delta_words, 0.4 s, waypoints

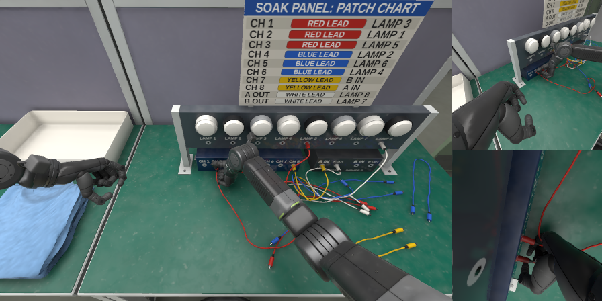R -40 646 499, -77 46 44, 47 88 -10, 8, tips 17 31 106, 18 64 107, 6 44 70, -10 41 62, -21 40 57. L -272 458 281, 46 86 -21, -32 -6 -95, 13, tips 17 -27 106, 18 -66 108, 6 -43 75, -10 -40 66, -22 -39 60. Base. Head 0 47. Camera 1485, 0 73 68, 100 0 0

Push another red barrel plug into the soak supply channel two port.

R right 6 up 23 near 63 tipaway 0 open 6t500496500i500504500m500500504r500500503l500500501 L right 0 ccw 1 open 1t500500500i500500500m501500500r500500500l501500500 B500500500
